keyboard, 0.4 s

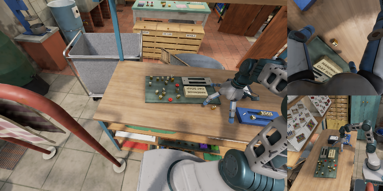R 444 569 388, 0 100 4, -100 0 -5, 145, tips 0 -83 158, 124 0 138, 0 81 158, -124 0 138. Base. Camera 651, 0 79 61, 100 0 0

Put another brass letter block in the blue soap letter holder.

> d1 f20 w5 q1 x33 thumb 0 17 0 middle 0 -17 0
